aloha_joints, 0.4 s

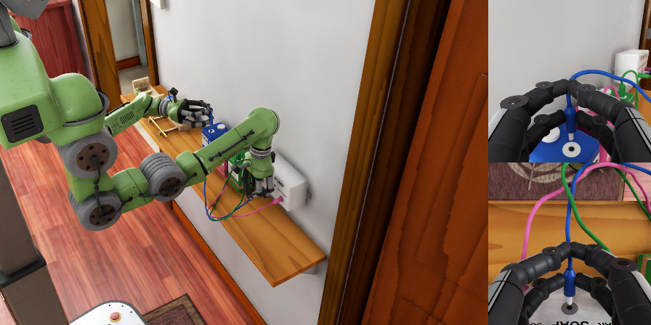R joints 8 -3 81 29 123 144 32, 526 -260 148, -7 1 -100, 12 99 0, 0, tips 19 -3 146, 18 5 147, -18 11 145, -18 -12 145. L joints 18 9 25 54 120 -91 20, 642 118 188, 52 -86 4, -85 -52 -6, 0, tips 19 3 147, 18 -7 147, -18 -10 146, -18 13 145. Torso joints 745. Base. Camera -204 -1043 1140, 51 58 -63, 76 -65 1
[0.306, 0.151, 0.431, 0.945, 2.097, -1.595, 0.358, 0.00, 0.019, 0.003, 0.147, 0.018, -0.007, 0.147, -0.018, -0.010, 0.146, -0.018, 0.013, 0.145, 0.142, -0.051, 1.407, 0.505, 2.153, 2.511, 0.563, 0.00, 0.019, -0.003, 0.146, 0.018, 0.005, 0.147, -0.018, 0.011, 0.145, -0.018, -0.012, 0.145, 0.745, 0.000, 0.000, 0.000]

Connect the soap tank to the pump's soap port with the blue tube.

[0.304, 0.173, 0.391, 0.907, 2.117, -1.590, 0.291, 0.00, 0.019, -0.031, 0.121, 0.018, 0.040, 0.107, -0.018, 0.035, 0.111, -0.018, -0.032, 0.113, 0.140, 0.027, 1.368, 0.446, 2.135, 2.530, 0.558, 0.00, 0.018, 0.029, 0.121, 0.018, -0.040, 0.108, -0.018, -0.032, 0.113, -0.018, 0.031, 0.114, 0.745, 0.000, 0.000, 0.000]
